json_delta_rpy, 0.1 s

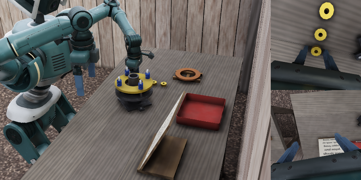R 377 -299 349, -1 -1 -100, -16 99 0, 110. L 308 329 18, 0 0 -100, 0 -100 0, 46. Base. Camera 861 -1167 898, -30 81 -51, 94 33 -3

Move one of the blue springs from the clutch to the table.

{"left": {"position": {"x": -0.2, "y": 0.3, "z": 17.3}, "rotation": {"roll": 0.0, "pitch": 0.0, "yaw": -1.0}}}
